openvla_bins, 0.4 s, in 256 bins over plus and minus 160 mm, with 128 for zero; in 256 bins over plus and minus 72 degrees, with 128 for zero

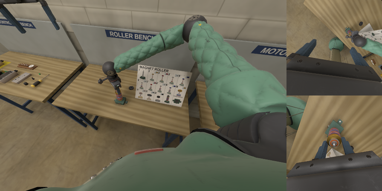R -204 -39 750, 0 59 80, -59 -65 48, 45. L -414 -270 380, 0 60 80, 95 -24 19, 110. Base. Head -18 53. Camera 734, 0 -60 -80

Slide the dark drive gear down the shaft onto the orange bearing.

128 123 122 127 132 136 154 128 128 128 128 128 128 255 128 128 128 128 128
